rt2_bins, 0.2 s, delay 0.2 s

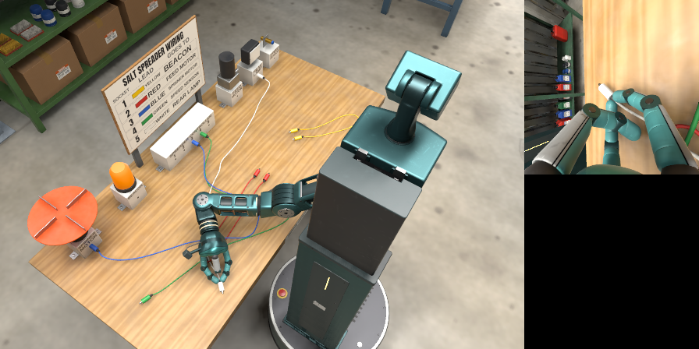R -336 289 16, -47 -53 -70, 46 53 -71, 17, tips 0 30 106, 10 6 151, -8 5 151. Base. Camera -668 -98 1320, 47 32 -83, 57 -83 0

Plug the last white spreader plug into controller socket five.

0 132 131 146 128 128 123 252 128 128 128 128 128 128 128 128 128 128 128 128
